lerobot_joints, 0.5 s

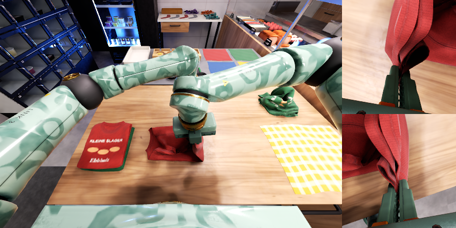R joints 105 20 -99 126 -122 113 69, 320 -84 987, 0 -21 -98, -1 -98 21, 4. L joints 88 3 -80 80 114 -103 -72, 475 -86 980, -1 -22 -98, -1 98 -22, 4. Torso joints 322. Base. Head 0 52. Camera 148 0 1351, 62 0 -78, 0 -100 0
{"right_j1.pos": 105.1, "right_j2.pos": 19.9, "right_j3.pos": -99.0, "right_j4.pos": 126.2, "right_j5.pos": -121.7, "right_j6.pos": 113.1, "right_j7.pos": 68.8, "right_grip.pos": 3, "left_j1.pos": 87.8, "left_j2.pos": 3.0, "left_j3.pos": -80.2, "left_j4.pos": 80.1, "left_j5.pos": 114.4, "left_j6.pos": -102.8, "left_j7.pos": -71.9, "left_grip.pos": 3, "t1.pos": 322.0, "forward.pos": 0.0, "left.pos": 0.0, "turn_left.pos": 0.0, "pan.pos": 0.1, "tilt.pos": 51.6}

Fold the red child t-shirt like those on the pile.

{"right_j1.pos": 101.2, "right_j2.pos": 4.4, "right_j3.pos": -101.9, "right_j4.pos": 113.2, "right_j5.pos": -123.6, "right_j6.pos": 113.0, "right_j7.pos": 71.7, "right_grip.pos": 0, "left_j1.pos": 80.9, "left_j2.pos": 17.0, "left_j3.pos": -78.1, "left_j4.pos": 92.5, "left_j5.pos": 110.0, "left_j6.pos": -98.6, "left_j7.pos": -76.8, "left_grip.pos": 1, "t1.pos": 322.0, "forward.pos": 0.0, "left.pos": -0.2, "turn_left.pos": 0.0, "pan.pos": 0.3, "tilt.pos": 51.6}
